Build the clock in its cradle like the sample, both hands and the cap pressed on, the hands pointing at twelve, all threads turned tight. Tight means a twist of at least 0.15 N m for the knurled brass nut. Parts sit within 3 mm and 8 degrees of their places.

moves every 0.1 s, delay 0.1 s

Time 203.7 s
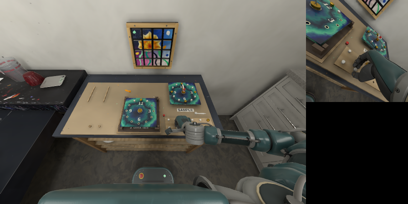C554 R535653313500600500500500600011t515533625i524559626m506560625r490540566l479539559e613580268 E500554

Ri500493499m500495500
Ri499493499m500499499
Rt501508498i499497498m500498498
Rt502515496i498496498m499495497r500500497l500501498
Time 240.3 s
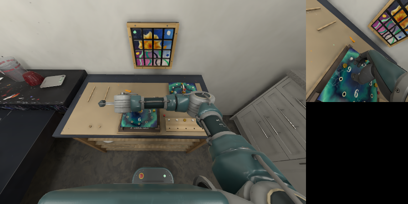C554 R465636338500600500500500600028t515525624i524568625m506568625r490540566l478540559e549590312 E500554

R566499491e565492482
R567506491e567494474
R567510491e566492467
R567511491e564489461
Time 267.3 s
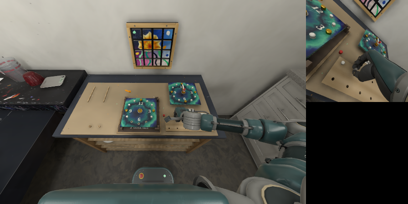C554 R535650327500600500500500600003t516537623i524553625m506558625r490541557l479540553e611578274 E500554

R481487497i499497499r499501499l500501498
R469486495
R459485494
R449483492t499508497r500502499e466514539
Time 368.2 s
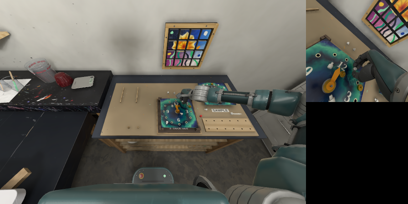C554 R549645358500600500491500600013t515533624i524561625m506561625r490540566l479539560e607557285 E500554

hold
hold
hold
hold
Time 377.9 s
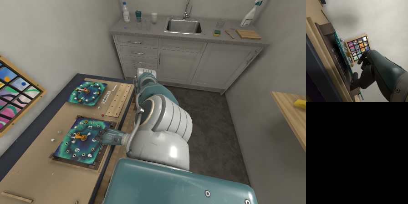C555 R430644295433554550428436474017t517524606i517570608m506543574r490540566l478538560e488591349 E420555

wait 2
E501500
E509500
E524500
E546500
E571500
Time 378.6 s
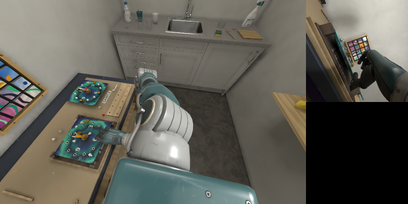C555 R433644299435554553427436477017t517524606i517570608m506543574r490540566l478538560e493591350 E423555

E596500
E618500
E639500
E656500
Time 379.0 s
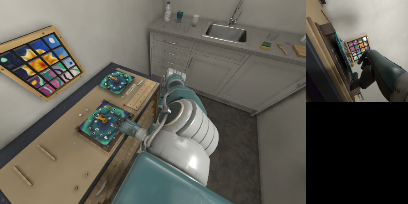C555 R463644319461554574424436507017t517524606i517570608m506543574r490540566l478538560e538591343 E445555

E671500
E681500
E688500
E691500
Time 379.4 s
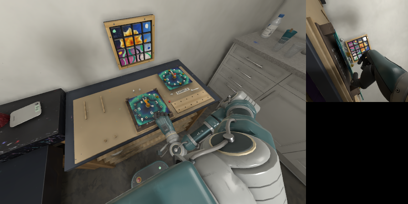C555 R526644321518554582447436555017t517524606i517570608m506543574r490540566l478538560e599591291 E486555

E690500
E684500
E675500
E662500
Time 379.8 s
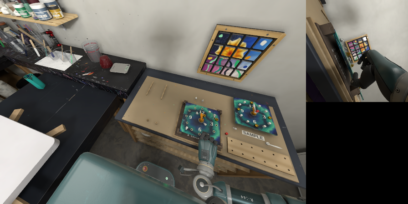C555 R579644275571554545501436577017t517524606i517570608m506543574r490540566l478538560e609591202 E531555

E647500
E627500
E605500
E581500
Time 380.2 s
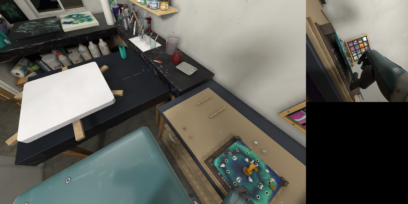C555 R589645227584554501541436565017t517524606i517570608m506543574r490540566l478538560e576591149 E563555

E555500
hold
hold
hold
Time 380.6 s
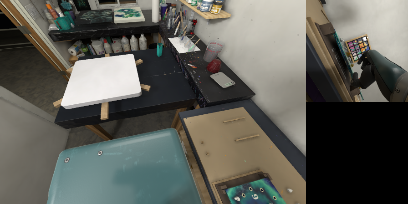C555 R583645201581554477558436550017t517524606i517570608m506543574r490540566l478538560e548591130 E579555

hold
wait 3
E496500
E479499
E452499
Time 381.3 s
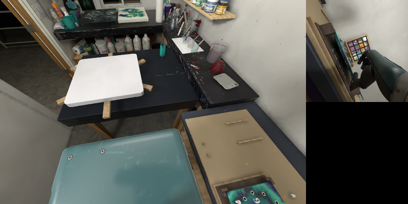C555 R583645200580554476558436550017t517524606i517570608m506543574r490540566l478538560e547591130 E580555

E418499
E387499
E361498
E345498
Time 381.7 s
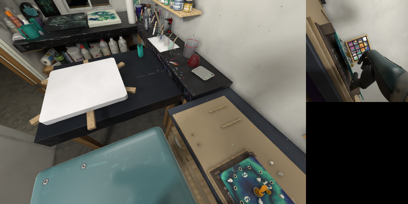C555 R589645230584554504539436566017t517524606i517570608m506543574r490540566l478538560e579592152 E560555

E338498
E342498
E356498
E379498
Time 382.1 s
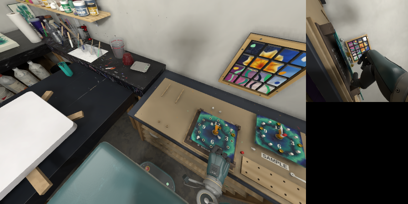C554 R576645281568554549496436576017t517524606i517570608m506543574r490540566l478538560e611592210 E527554

E410499
E445499
hold
hold
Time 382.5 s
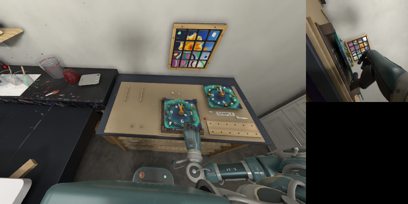C554 R548645310539554574463436567017t517524606i517570608m506543574r490540566l478538560e610592262 E501554

hold
hold
hold
hold
R505498488e507497485
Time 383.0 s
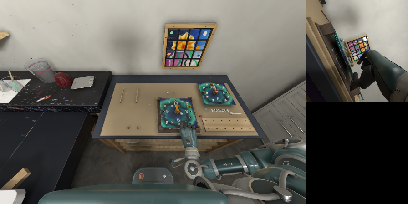C554 R546645311538554575461436566017t517524606i517570608m506543574r490540566l478538560e610592264 E500554

R511496476e512493476
R517495465
R519495461500499500500
R524500459497498500500e517476466
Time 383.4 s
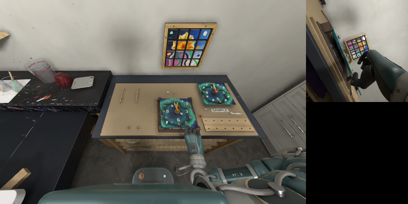C554 R553643299537555575461436566017t517524606i517570608m506543574r490540566l478538560e614588254 E500554

R528507459494497501500e517470467
R532515460491495502500e514466473
R532521464489494503500
R528527471486495504500
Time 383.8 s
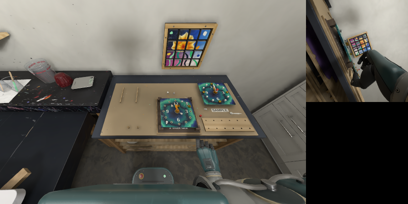C554 R563647285532562571459441570017t517524606i517570608m506543574r490540566l478538560e619578245 E500554

R520532477484497505500
R509537486483498506500
R502540493482500507500
R498541498482501507500
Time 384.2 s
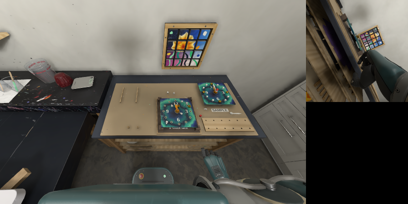C554 R570664276523581554460457581017t517524606i517570608m506543574r490540566l478538560e621572242 E500554

R497540499482501507500
R497537498484500507500
R497534498485500506500
R497529498487500505500
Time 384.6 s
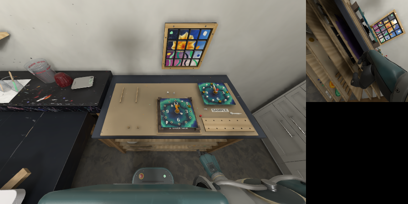C554 R569679275515592536463471588017t517524606i517570608m506543574r490540566l478538560e620574243 E500554

R498523499490501504500e497507509
R498516499493501503500
R498511500495500502500
R499505499
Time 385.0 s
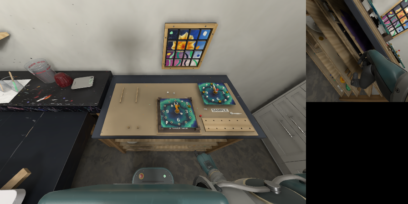C554 R568688274511597524465481592017t517524606i517570608m506543574r490540566l478538560e619578247 E500554

hold
hold
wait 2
R502501496497498499500
R505502493493495499500
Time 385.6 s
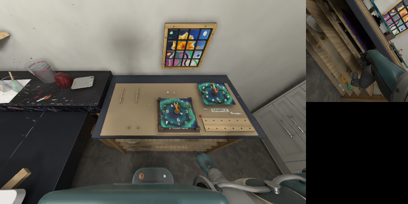C554 R569689274510597522465482592017t517524606i517570608m506543574r490540566l478538560e619578247 E500554

R508502490490493499500
R509503488488492499500
R510504486487491498500
R510504486486490498500
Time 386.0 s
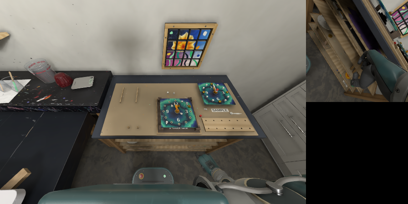C554 R572691269510599509456497590017t517524606i517570608m506543574r490540566l478538560e621571244 E500554

R511504485485490498500
R511504485485490498500
R511504485486489498500
R511504485486489498500
